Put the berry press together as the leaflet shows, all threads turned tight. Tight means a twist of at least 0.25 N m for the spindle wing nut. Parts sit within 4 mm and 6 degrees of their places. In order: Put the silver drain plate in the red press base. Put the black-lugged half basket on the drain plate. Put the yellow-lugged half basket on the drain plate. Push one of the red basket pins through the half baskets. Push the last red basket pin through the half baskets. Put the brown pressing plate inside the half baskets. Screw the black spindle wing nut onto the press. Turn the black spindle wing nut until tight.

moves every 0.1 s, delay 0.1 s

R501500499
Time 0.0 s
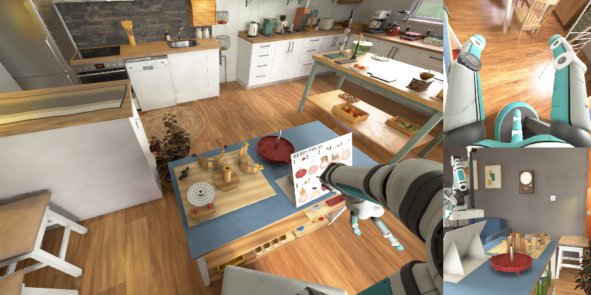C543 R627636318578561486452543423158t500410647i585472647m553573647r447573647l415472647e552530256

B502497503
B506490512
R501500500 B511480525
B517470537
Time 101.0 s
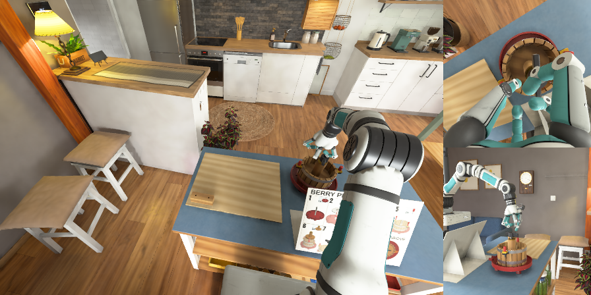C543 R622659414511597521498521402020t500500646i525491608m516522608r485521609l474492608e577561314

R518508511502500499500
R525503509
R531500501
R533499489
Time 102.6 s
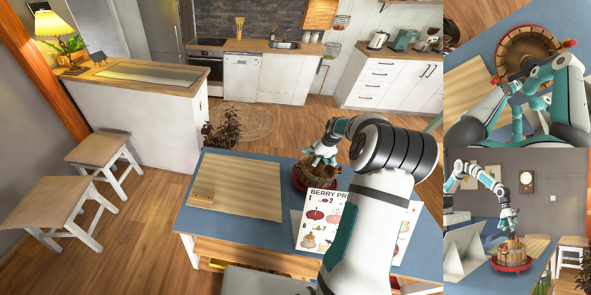C543 R620663409512597523498523403022t500503645i525491608m516522608r485521609l474491608e576556309

R526500526t500497502
R535500514t500497502
R538499499t500497502
R536499485
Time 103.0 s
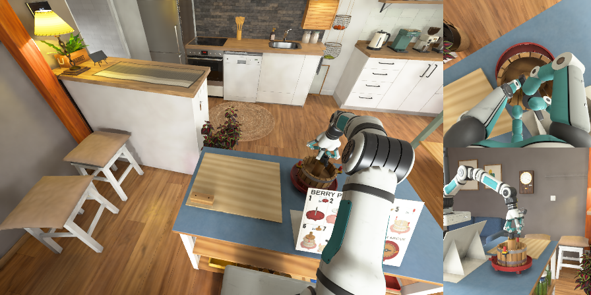C543 R632664418512597523498523403020t500500647i525491608m516522608r485521609l474491608e581568317

R527499472t500498501
R515499463t500499500
R499499462
R484500465t500502498
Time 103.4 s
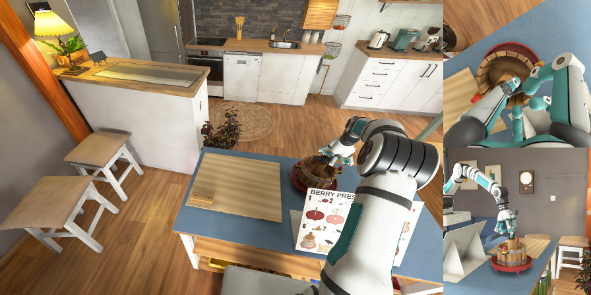C543 R641664406512597523498524403022t500496649i525491608m516522608r485521609l474491608e585565312

R472500474t500503498
R464499485t500504498
R462499501
R465500516t500503498
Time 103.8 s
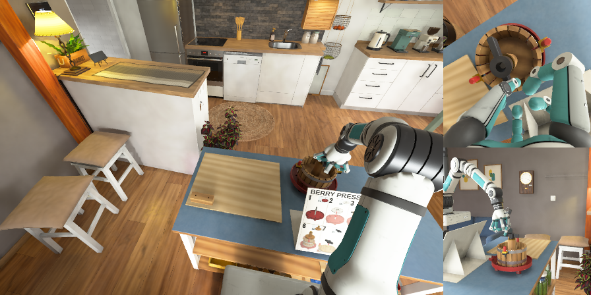C543 R629664398512596524498524403020t500499647i525491608m516522608r485521609l474491608e579554305

R475501527
R488500535
R503500536t500500501
R518500533t500500501
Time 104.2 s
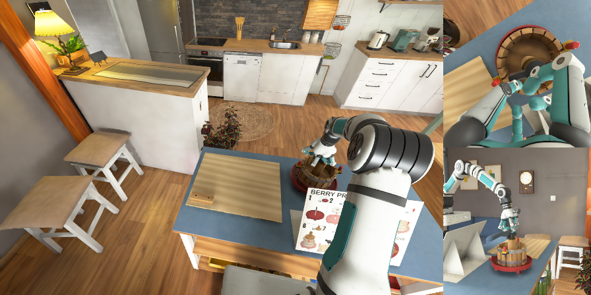C543 R620664410512597523498523403022t500503644i525491608m516522608r485521609l474491608e576557311

R529500522t500498502
R537499509t500496502
R538499494
R534499480t500497501
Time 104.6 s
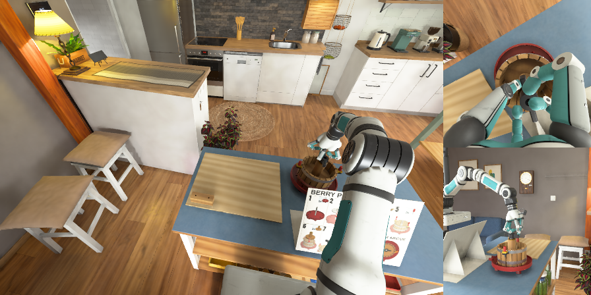C543 R633664418512597523498523403020t500501646i525491608m516522608r485521609l474491608e582569317

R523499469
R510499462
R494499462
R479500467t500502499
